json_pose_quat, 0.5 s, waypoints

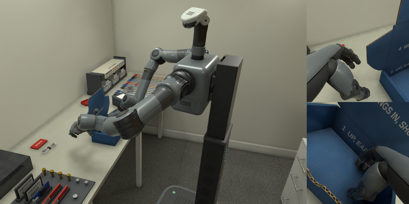R 550 34 18, -1 0 -100, 91 42 -1, 56, tips 15 12 123, 27 87 124, 6 83 124, -16 87 121. L 561 294 124, 6 -50 -86, -99 -12 0, 62, tips 17 -7 123, 27 -86 124, 6 -86 125, -16 -87 121. Base. Camera -250 1109 865, 39 -81 -45, -90 -44 2
{"right": {"position": [0.550, 0.034, 0.018], "rotation": [0.004, -0.541, -0.841, 0.002], "gripper": 0.056, "thumb": [0.015, 0.012, 0.123], "index": [0.027, 0.087, 0.124], "middle": [0.006, 0.083, 0.124], "ring": [-0.016, 0.087, 0.121]}, "left": {"position": [0.561, 0.294, 0.124], "rotation": [0.171, 0.721, -0.642, 0.196], "gripper": 0.062, "thumb": [0.017, -0.007, 0.123], "index": [0.027, -0.086, 0.124], "middle": [0.006, -0.086, 0.125], "ring": [-0.016, -0.087, 0.121]}, "base": [0.000, 0.000, 0.000]}

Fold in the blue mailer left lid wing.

{"right": {"position": [0.545, 0.031, 0.000], "rotation": [0.007, -0.541, -0.841, 0.008], "gripper": 0.060, "thumb": [0.017, 0.009, 0.124], "index": [0.027, 0.086, 0.124], "middle": [0.006, 0.086, 0.125], "ring": [-0.016, 0.086, 0.121]}, "left": {"position": [0.566, 0.294, 0.120], "rotation": [0.172, 0.721, -0.642, 0.194], "thumb": [0.017, -0.008, 0.123], "middle": [0.006, -0.086, 0.124], "ring": [-0.016, -0.086, 0.121]}}
